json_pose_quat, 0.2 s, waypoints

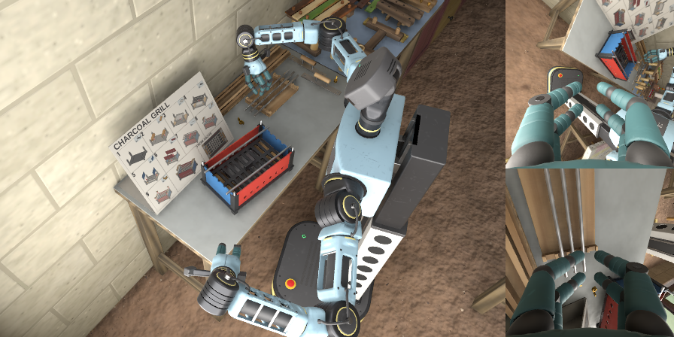R 447 -343 906, -37 17 -91, -84 35 40, 13, tips 19 -15 130, 19 14 131, -19 14 131, -19 -14 131. L 302 433 1100, 13 -63 -77, 14 -75 64, 20, tips 19 18 131, 19 -18 131, -19 -18 131, -19 18 131. Base. Camera 142 840 2157, 15 -54 -83, -95 -31 3
{"right": {"position": [0.447, -0.343, 0.906], "rotation": [0.109, 0.540, -0.816, -0.176], "gripper": 0.013, "thumb": [0.019, -0.015, 0.130], "index": [0.019, 0.014, 0.131], "middle": [-0.019, 0.014, 0.131], "ring": [-0.019, -0.014, 0.131]}, "left": {"position": [0.302, 0.433, 1.100], "rotation": [0.339, 0.936, 0.089, 0.035], "gripper": 0.020, "thumb": [0.019, 0.018, 0.131], "index": [0.019, -0.018, 0.131], "middle": [-0.019, -0.018, 0.131], "ring": [-0.019, 0.018, 0.131]}, "base": [0.000, 0.000, 0.000]}

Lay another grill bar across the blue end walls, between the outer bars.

{"right": {"position": [0.446, -0.411, 0.880], "rotation": [0.120, 0.547, -0.808, -0.183], "thumb": [0.019, -0.014, 0.130], "index": [0.019, 0.014, 0.130]}, "left": {"position": [0.302, 0.432, 1.100]}}
